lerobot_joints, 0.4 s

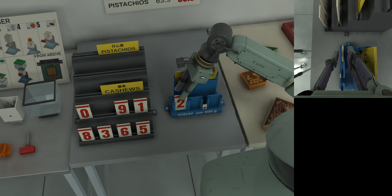R joints 54 88 -66 115 -71 91 -23, 652 101 133, 2 40 -92, 100 -4 0, 24. Torso joints 594. Base. Camera -4 275 945, 62 -4 -78, -14 -99 -5
{"j1.pos": 54.2, "j2.pos": 88.1, "j3.pos": -65.8, "j4.pos": 115.2, "j5.pos": -71.4, "j6.pos": 91.1, "j7.pos": -23.3, "grip.pos": 20, "t1.pos": 594.2, "forward.pos": 0.0, "left.pos": 0.0, "turn_left.pos": 0.0}

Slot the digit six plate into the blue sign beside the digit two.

{"j1.pos": 47.6, "j2.pos": 94.8, "j3.pos": -61.6, "j4.pos": 113.2, "j5.pos": -66.7, "j6.pos": 91.1, "j7.pos": -16.0, "grip.pos": 20, "t1.pos": 594.1, "forward.pos": 0.0, "left.pos": 0.0, "turn_left.pos": 0.0}
